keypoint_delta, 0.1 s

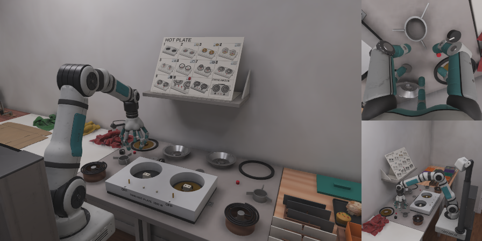R -240 527 1137, 2 100 -1, 45 0 89, 83, tips 0 -49 146, 47 -15 146, 28 40 146, -29 40 146, -46 -15 147. Base. Camera 609, 0 33 94, 100 1 0

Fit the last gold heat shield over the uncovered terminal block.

R505512559499503501503499510t500500500i500500500m500500500r500500500l500500500 B500500500
